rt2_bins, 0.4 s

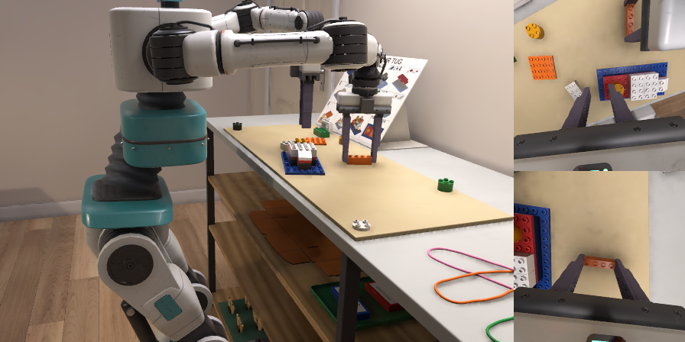R 533 -96 888, 0 0 -100, 96 -30 0, 62. L 426 24 962, 0 0 -100, -24 -97 0, 37. Base. Camera -67 -1140 1204, 28 91 -29, 96 -29 1

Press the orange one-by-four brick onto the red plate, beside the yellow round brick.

0 123 133 145 128 128 128 152 180 201 127 128 128 146 105 128 128 128
